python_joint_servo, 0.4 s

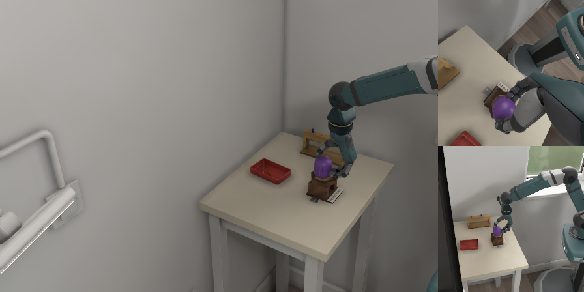R joints -8 20 100 60 171, 571 61 104, 58 18 -80, -76 -24 -60, 49, tips 15 9 124, 21 71 125, 4 73 126. Torso joints 473. Camera -292 991 923, 72 -46 -51, -57 -82 -5
arm.servo_j([-0.136, 0.353, 1.737, 1.049, 2.977])
arm.gripper.move(0.049)
arm.move_thumb(0.015, 0.009, 0.124)
arm.move_index(0.021, 0.071, 0.125)
arm.move_middle(0.004, 0.073, 0.126)
torso.move(0.473)

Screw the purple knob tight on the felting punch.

arm.servo_j([-0.126, 0.359, 1.732, 1.051, 2.838])
arm.gripper.move(0.051)
arm.move_thumb(0.015, 0.006, 0.124)
arm.move_index(0.021, 0.073, 0.125)
arm.move_middle(0.004, 0.076, 0.125)
